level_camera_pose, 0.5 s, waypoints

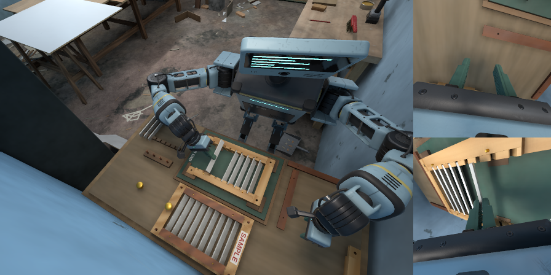R -19 724 379, 55 80 -23, -71 60 36, 4. L 279 669 85, 0 100 -1, 47 1 88, 45. Base. Camera 1675, -5 83 55, 100 6 0
R495681345555580477429560536004 L570667271500600499547501588045 B500500500

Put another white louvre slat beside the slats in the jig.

R500683342559577475431564535000
